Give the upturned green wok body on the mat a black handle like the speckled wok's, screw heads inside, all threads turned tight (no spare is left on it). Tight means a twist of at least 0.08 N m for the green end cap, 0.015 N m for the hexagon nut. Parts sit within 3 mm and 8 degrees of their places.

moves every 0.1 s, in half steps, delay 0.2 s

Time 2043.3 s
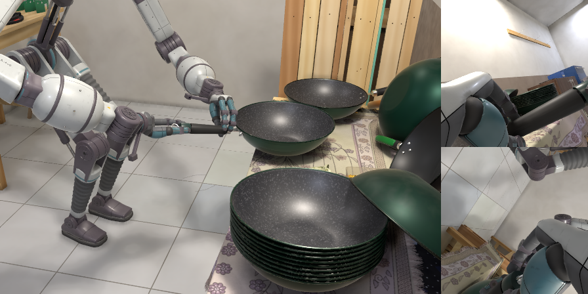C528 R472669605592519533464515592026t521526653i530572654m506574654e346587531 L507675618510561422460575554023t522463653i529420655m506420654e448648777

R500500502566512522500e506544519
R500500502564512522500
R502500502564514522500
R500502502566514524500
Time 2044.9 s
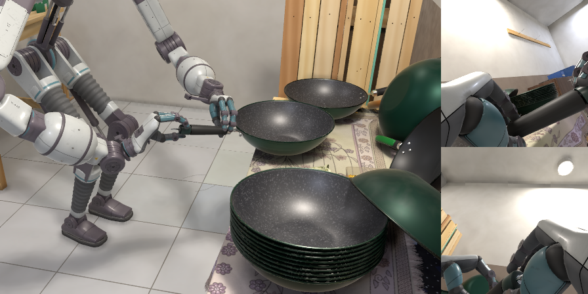C528 R472667605592518534528408471026t521527653i530573655m506575654e339616549 L507675618510562422460574554023t522464653i529421655m506420654e448648777

R499502504564512524500e482508514
R499502504564512524500
R501502504566512524500
R499502504566512525500
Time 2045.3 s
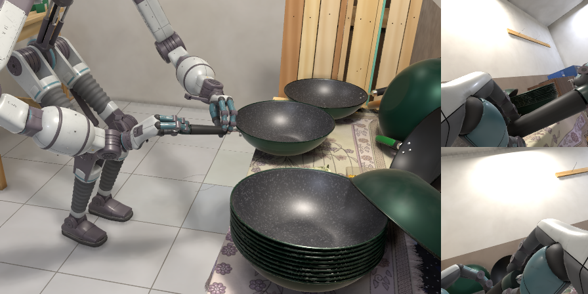C528 R473667605593518533537438431026t523527653i530573655m506575654e335618552 L507675618510562422460574554023t521464653i529421655m506420654e448648777

R501500504564512526500e486498501
R501502504564512526500
R500502502564512524500
R501502504564512524500t499510498
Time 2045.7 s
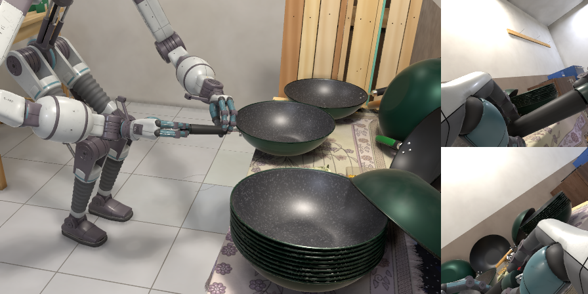C528 R473667604593518533535491407026t523527653i530573655m506574654e331618552 L507675618510562422460574554023t521464653i529421655m506420654e448648777

R501502504564512524500e502484487
R499500506546508517500 Lt503479494m500505498
hold
R501500504505500503500
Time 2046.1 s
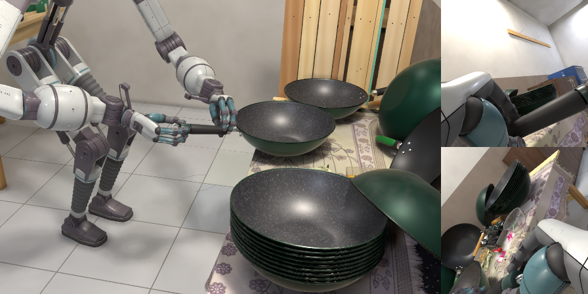C528 R473668604593518533526532409026t522527653i530573655m506574654e330615551 L507675618510562422460575554023t521464653i529421655m506420654e448648777

hold
hold
Rt500506499i500495498m500497499
Rt500502500i500499500m500499500
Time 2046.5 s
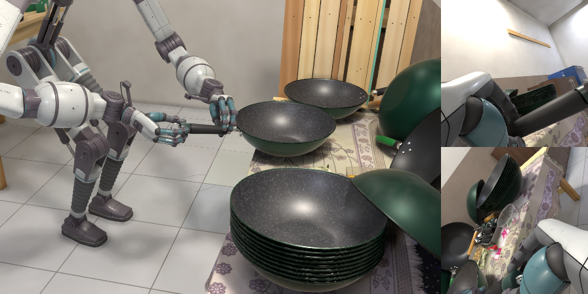C528 R473668604593518533526533409027t522527653i530573655m506574654e330615551 L507675618510561422460575554023t521464653i529421655m506420654e448648777

Rt500499500i500501500m500501500
hold
R500500502t500499500i500501500m500501500
Rt500499500i500501500m500501500
Rt500496500i500504500m500504500
Rt499495500i500510499m500510500
Rt499494500i499517499m500514500
Rt499498500i500513499
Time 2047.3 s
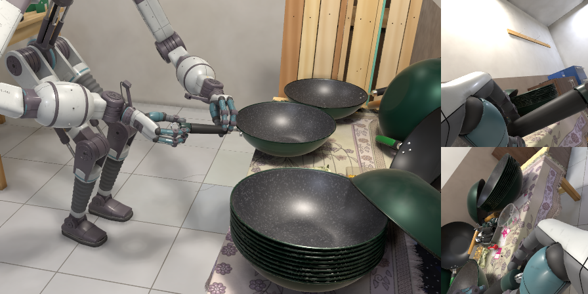C528 R473668605593518533526532409037t522522654i530579655m506579655e330615550 L507675618510561422460575553023t521464653i529421655m506420654e448648777

Rt499501500i500506500
Rt500503500
Rt500503500
Rt500503500
Rt500503500i500499500
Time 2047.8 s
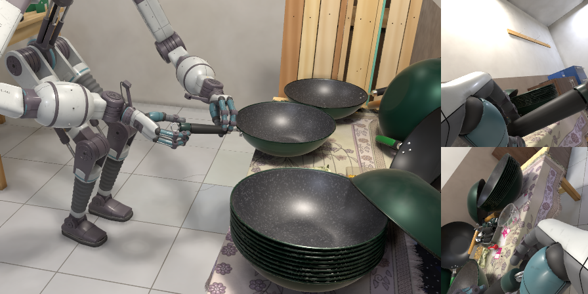C528 R473668605593518533526532409046t522524654i530591654m506590655e330615550 L507675618510561422460575554023t521463653i529421655m506420654e448648777

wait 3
R500498500463492487500
R500498500425486472500
R499500504412482467500e509520513
R499500506412482467500
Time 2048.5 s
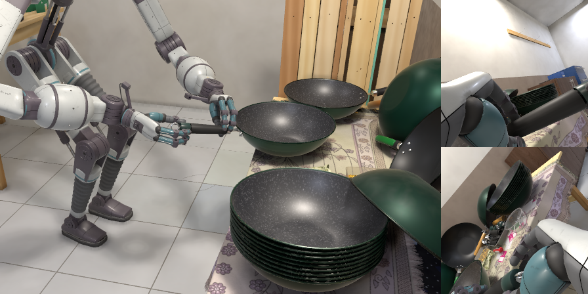C528 R473667604593519533533504406045t522525654i530590654m506590655e330617552 L507675618510561422460575554023t521463653i529421655m506420654e448648777

R499498504411482465500
R499500504411480465500e525500493
R499500504410480467500
R498502502412482467500
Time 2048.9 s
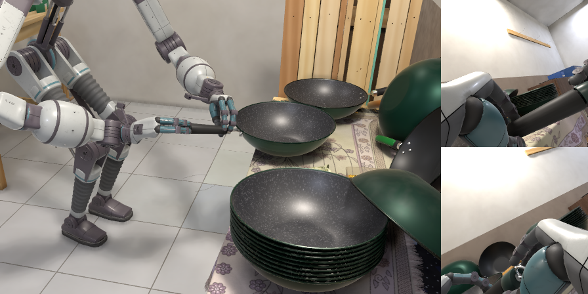C528 R472667605593518533537438431045t522525654i530590654m506590655e334619552 L507675618510561422460575554023t521463653i529421655m506420654e448648777

R496504503412482467500e535482479
R498502502412480467500 Lt504479493
R500502502410480467500
R500504502410480467500
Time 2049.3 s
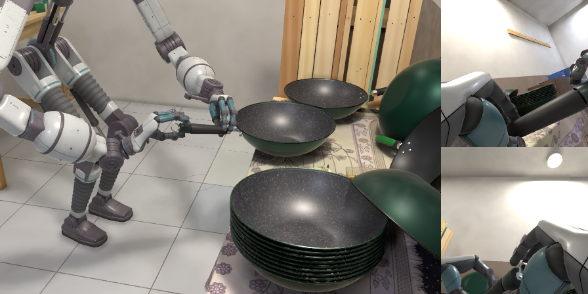C528 R472667606593518532522403490045t522525654i530590654m506590655e340615548 L507675618510561422460575553023t521463653i529421655m506420654e448648777

R498502500410480467500
R498502498410480469500
R500502498410480469500e519444462
R500502498410480469500
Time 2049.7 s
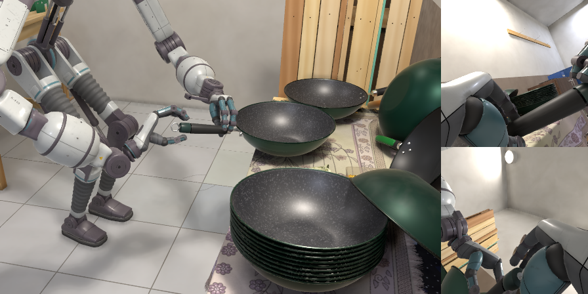C528 R472668606593518532497417555045t522525654i530590654m506590655e344607542 L507675618510561422460575553023t521463653i529420655m506419654e447648777

R500502498410480469500
R500502498410480469500
R500502498410482469500
R499502496411482471500
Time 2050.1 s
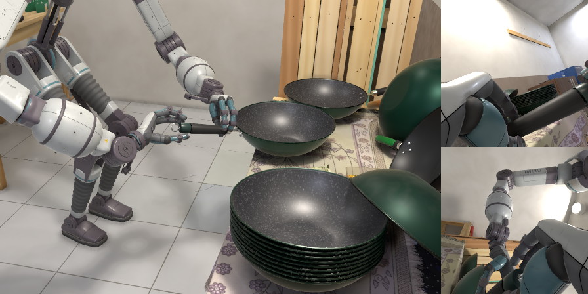C528 R472669606593517533470482594045t522525654i530590654m506590655e345595535 L507675618510561422460575553023t521463653i529420655m506419654e447648777

R501500496413482471500e509434472
R501500496417482472500
R500500498435486480500
R500500498456492486500
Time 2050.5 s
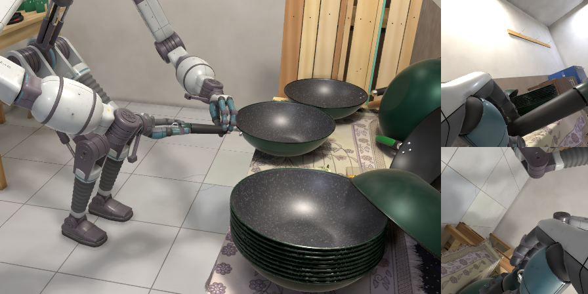C528 R472669605593517533463547580045t522525654i530590654m506590655e346582529 L507675618510561422460575553023t521463653i529420655m506419654e447648777

R500500498465494491500
R500502498467494490500
R502500498467494490500
R500502498472494491500e531466490
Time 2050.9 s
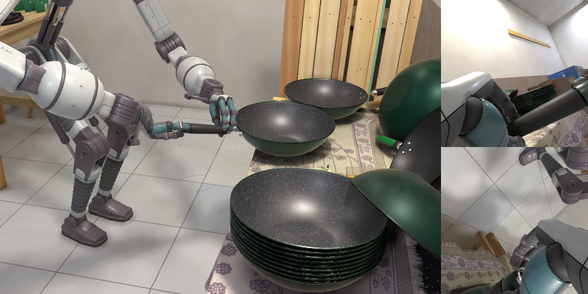C528 R472669605593517533464567565045t522525654i530590654m506590655e350575527 L507675618510561422460575553023t521463653i529420655m506420654e447648777

R500500498478496494500e525474493
R500502498483496497500
R502502498485498497500e523478493
R502500498487498495500
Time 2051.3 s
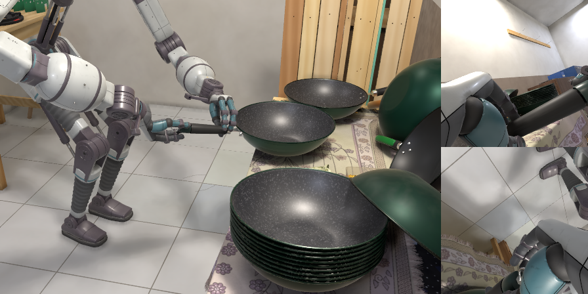C528 R472669605592518533466579551045t522525654i530590654m506590655e356568524 L507675618510561422460575553023t521463653i529420655m506420654e448648777

R500500500487496495500e496504501
R500500498485498495500
R500500498485498497500
R500500498487498496500
